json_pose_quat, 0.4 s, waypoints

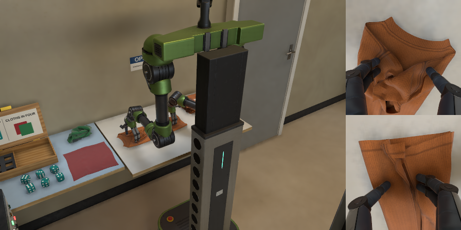R 491 -83 821, 0 1 -100, -100 0 0, 53, tips 0 -36 146, 12 34 147, -12 35 147. L 470 235 821, 0 0 -100, 98 21 0, 97, tips 0 58 146, 12 -56 147, -12 -56 147. Base. Camera -1080 842 1981, 73 -44 -52, -52 -85 -1
{"right": {"position": [0.491, -0.083, 0.821], "rotation": [0.004, -0.706, 0.708, 0.001], "gripper": 0.053, "thumb": [0.000, -0.036, 0.146], "index": [0.012, 0.034, 0.147], "middle": [-0.012, 0.035, 0.147]}, "left": {"position": [0.470, 0.235, 0.821], "rotation": [0.003, 0.629, 0.777, 0.001], "gripper": 0.097, "thumb": [0.000, 0.058, 0.146], "index": [0.012, -0.056, 0.147], "middle": [-0.012, -0.056, 0.147]}, "base": [0.000, 0.000, 0.000]}

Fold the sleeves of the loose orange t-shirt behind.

{"right": {"position": [0.491, -0.083, 0.817], "index": [0.012, 0.035, 0.147]}, "left": {"position": [0.469, 0.235, 0.816], "gripper": 0.098, "index": [0.012, -0.058, 0.147]}}
